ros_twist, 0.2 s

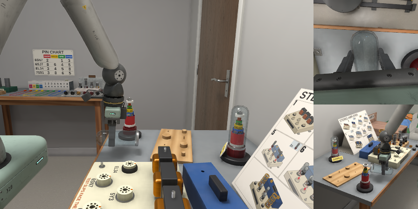R 338 215 855, -6 1 -100, -14 99 2, 54. Camera 458 -465 1125, 5 98 -21, 100 -4 2

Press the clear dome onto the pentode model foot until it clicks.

twist: {linear: {x: 0.009, y: 0.059, z: 0.126}, angular: {x: 0.09, y: 0.64, z: -0.20}}
gripper: {position: 0.048}
